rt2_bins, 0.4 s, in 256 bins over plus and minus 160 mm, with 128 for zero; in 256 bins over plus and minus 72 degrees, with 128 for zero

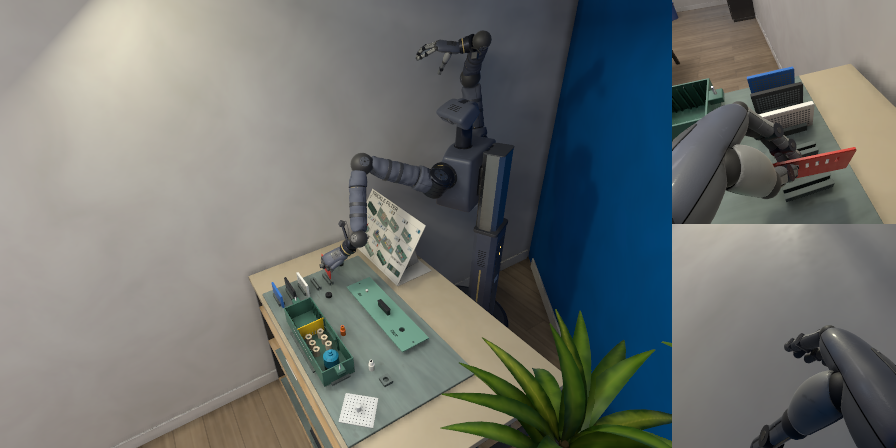R 223 9 825, 68 7 -73, 59 54 60, 96, tips 15 -12 123, 21 106 124, 4 106 125, -13 107 122, -28 104 102. L 358 654 122, 48 -20 -86, -38 -92 0, 0, tips 15 -39 124, 26 -50 124, 9 -53 125, -10 -42 56, -22 -42 51. Base. Camera -627 1666 1219, 56 -63 -53, -78 -62 -10

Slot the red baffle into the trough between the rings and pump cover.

0 128 128 128 128 128 128 0 128 128 128 128 128 128 128 128 128 128 128 128 128 128 128 92 173 151 108 128 148 255 128 128 128 128 128 128 128 127 129 128 128 128 128 128 128 128 128 128
